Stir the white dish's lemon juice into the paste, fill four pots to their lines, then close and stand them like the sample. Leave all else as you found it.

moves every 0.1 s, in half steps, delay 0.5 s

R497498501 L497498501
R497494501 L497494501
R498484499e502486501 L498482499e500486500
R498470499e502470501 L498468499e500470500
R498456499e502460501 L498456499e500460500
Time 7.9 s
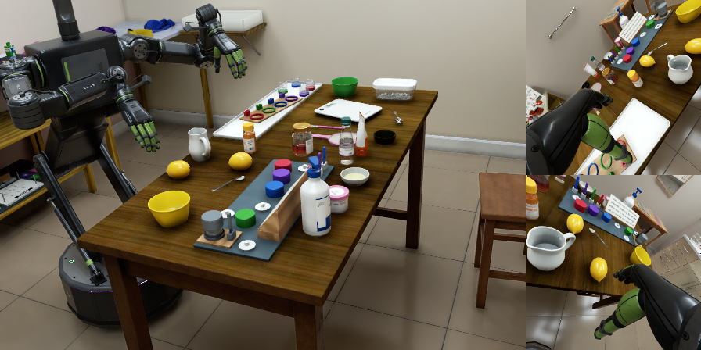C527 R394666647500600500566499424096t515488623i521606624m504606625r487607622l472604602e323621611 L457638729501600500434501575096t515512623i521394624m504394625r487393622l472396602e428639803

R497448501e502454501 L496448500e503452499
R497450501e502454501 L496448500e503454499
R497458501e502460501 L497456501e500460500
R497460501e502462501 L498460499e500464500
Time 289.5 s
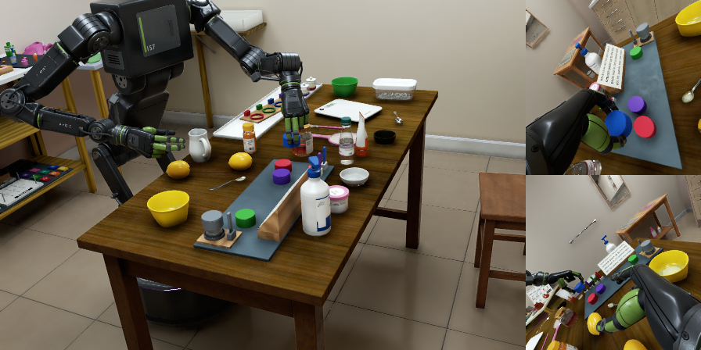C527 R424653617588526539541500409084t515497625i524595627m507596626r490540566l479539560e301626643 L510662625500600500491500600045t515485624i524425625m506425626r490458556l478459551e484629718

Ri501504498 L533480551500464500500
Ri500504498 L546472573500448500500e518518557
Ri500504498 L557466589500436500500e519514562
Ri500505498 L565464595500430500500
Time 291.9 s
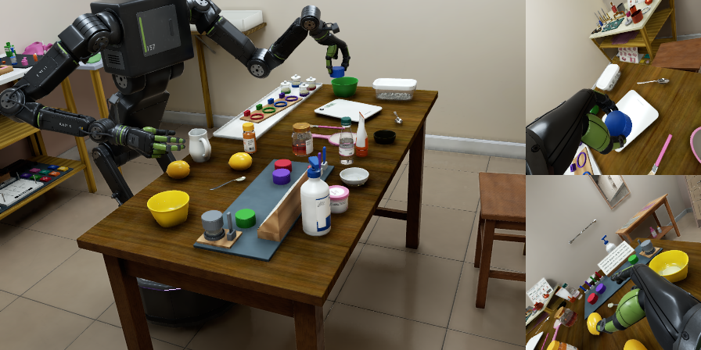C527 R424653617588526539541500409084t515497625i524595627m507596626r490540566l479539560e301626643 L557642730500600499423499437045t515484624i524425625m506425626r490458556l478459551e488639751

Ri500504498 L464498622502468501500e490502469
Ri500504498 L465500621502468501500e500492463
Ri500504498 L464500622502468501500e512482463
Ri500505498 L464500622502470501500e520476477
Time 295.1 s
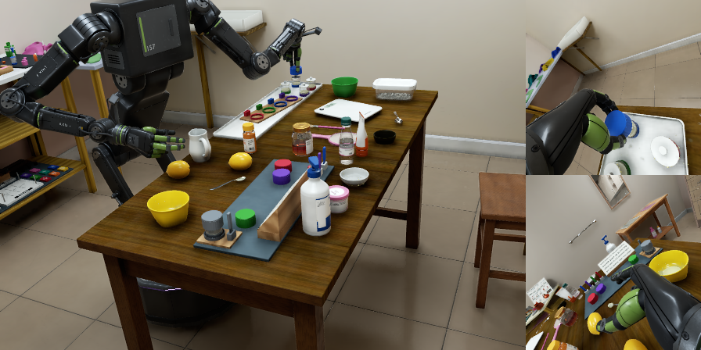C527 R424653618588526539541500409083t515497625i524595627m507596626r490540566l479539560e301626643 L524671844500600499519499402045t515485624i524425625m506425626r490458556l478459551e483644762

Ri500504498 Le475518527
Ri500504498 Le467520537
Ri500504498 Le467518541
Ri500504498 Le470514540
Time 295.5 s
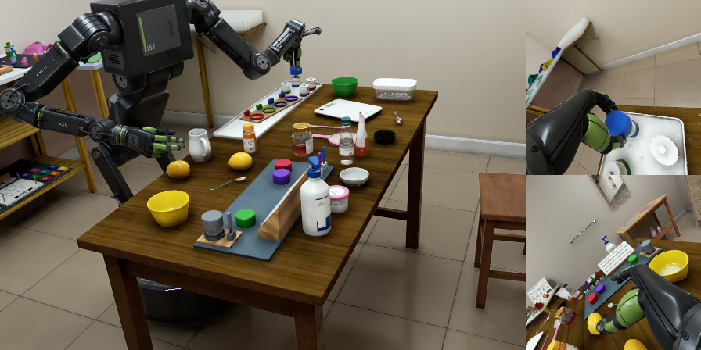C527 R424653618588526539541500409084t515497625i524595627m507596626r490540566l479539560e301626643 L524671844500600499519499402045t515485624i524425625m506425626r490458556l478459551e483644761

Ri500504498 L498498499499500502500
Ri501504498
Ri501505498
Ri501505498
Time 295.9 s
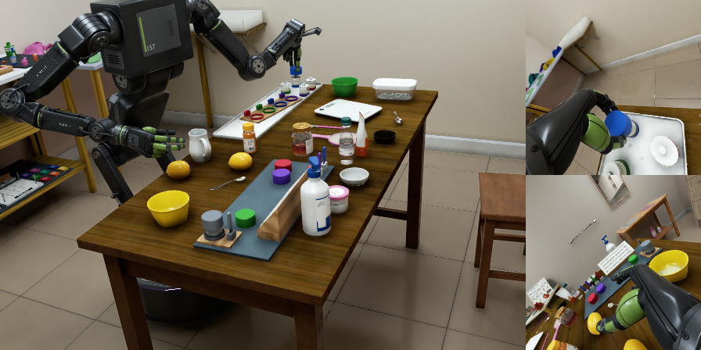C527 R424653618588526539541500409083t515497625i524595627m507596626r490540566l479539560e301626643 L524671843500600500520500402045t515485625i524425625m505425625r490457556l478459551e478647766

Ri500505498
Ri500504498
Ri500504498
Ri500504498
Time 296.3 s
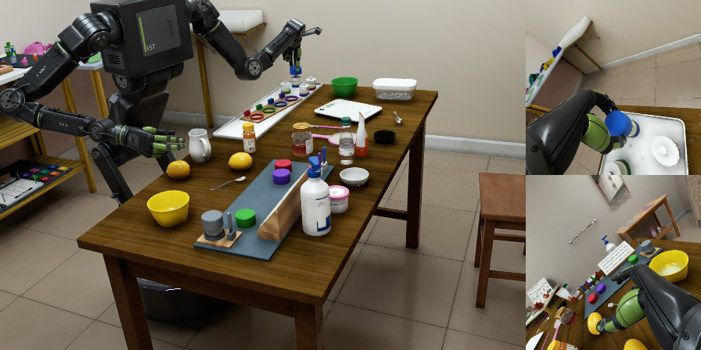C527 R424653618588526539541500409083t515497625i524595627m507596626r490540566l479539560e301626642 L524671844500600500520500402045t516485625i523425625m505425625r490457556l478459551e475648771

Ri500504498
Ri501504498
Ri501504498
Ri501504498
